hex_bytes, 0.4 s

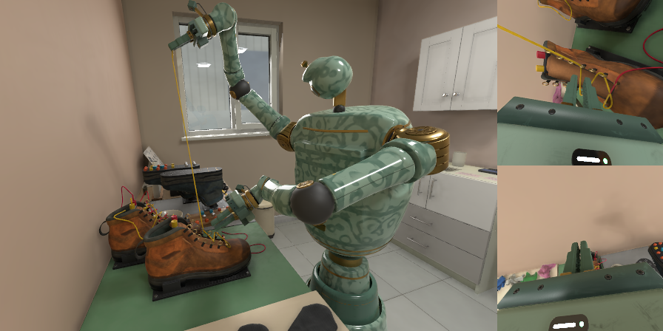R -245 -228 824, -84 48 -26, -29 1 96, 4. L -120 356 689, -84 50 -21, 47 86 20, 12. Base. Camera 1280, -1 22 97, 100 3 0

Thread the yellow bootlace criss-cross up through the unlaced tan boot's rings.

82880C7F38167FE7E3FFF800800800800800800E3F800800800
